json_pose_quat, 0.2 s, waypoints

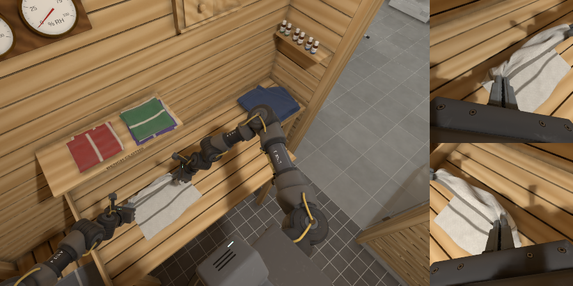R 596 -149 131, 44 43 -79, 69 -72 0, 2. L 607 85 131, 40 -47 -79, -77 -64 0, 3. Base. Camera 122 47 1189, 39 -37 -85, -66 -75 2
{"right": {"position": [0.596, -0.149, 0.131], "rotation": [0.121, -0.877, -0.354, -0.302], "gripper": 0.002}, "left": {"position": [0.607, 0.085, 0.131], "rotation": [0.139, 0.857, -0.399, 0.296], "gripper": 0.003}, "base": [0.000, 0.000, 0.000]}

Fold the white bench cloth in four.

{"right": {"position": [0.581, -0.155, 0.114], "rotation": [0.121, -0.874, -0.367, -0.296], "gripper": 0.001}, "left": {"position": [0.583, 0.084, 0.113], "rotation": [0.130, 0.868, -0.381, 0.290], "gripper": 0.000}}
